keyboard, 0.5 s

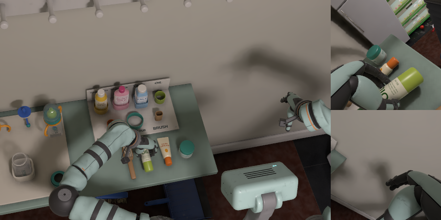R 518 1321 733, 0 100 0, 0 0 100, 81, tips 13 -10 103, 18 89 104, 3 90 105. L 107 1647 718, 0 100 -7, -95 -2 -30, 25, tips 13 -20 104, 18 -58 105, 3 -58 105. Base. Camera 1682, 9 87 48, 99 -11 0

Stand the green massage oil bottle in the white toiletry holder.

L> d12 r38 w55 i18 q4 j9 x15
